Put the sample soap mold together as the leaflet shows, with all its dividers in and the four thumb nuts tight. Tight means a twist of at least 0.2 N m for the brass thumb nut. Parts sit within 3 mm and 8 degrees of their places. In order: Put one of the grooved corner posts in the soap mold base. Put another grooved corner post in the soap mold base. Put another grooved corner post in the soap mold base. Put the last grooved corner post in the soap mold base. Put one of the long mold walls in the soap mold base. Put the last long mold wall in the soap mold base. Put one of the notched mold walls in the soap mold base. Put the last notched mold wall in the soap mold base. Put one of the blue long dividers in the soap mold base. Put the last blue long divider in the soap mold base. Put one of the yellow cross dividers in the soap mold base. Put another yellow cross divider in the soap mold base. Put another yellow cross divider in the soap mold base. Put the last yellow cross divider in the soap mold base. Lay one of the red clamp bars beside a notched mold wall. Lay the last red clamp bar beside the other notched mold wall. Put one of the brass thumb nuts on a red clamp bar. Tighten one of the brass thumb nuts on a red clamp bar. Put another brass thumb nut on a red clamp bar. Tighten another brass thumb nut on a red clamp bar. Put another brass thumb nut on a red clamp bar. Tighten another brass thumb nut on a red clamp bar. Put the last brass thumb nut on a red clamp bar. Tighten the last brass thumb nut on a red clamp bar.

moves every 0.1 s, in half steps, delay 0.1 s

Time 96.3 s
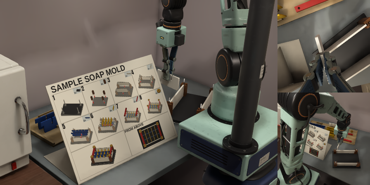C526 R535656614499600501568500573005e564526556

R553504439496456498500
R531512462498472499500
R512532484
R502550496499496497500
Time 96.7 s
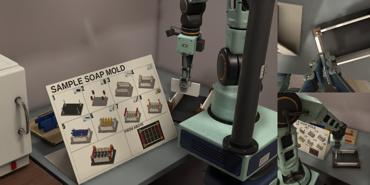C526 R547657601499600501540500592005e569522546

R499548502
R499536502500500500500e503510537
R500516500
hold
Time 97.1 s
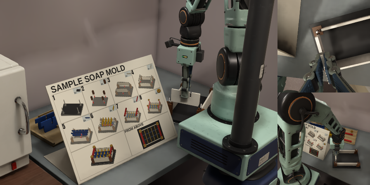C526 R547667601500600500538500592005e568525555

R500500500
hold
hold
R501502498500502500500
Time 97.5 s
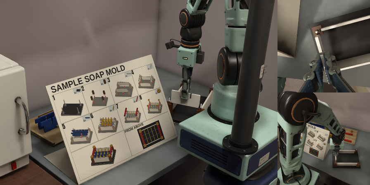C526 R548668601500600500538500592005e568525555

R499506497
R498508499
R500510500
R500510500
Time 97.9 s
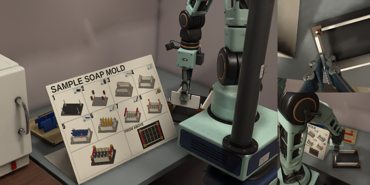C526 R547669600500600500539500592005e568525556

R500510500
R500510500
R500512500
R500512500
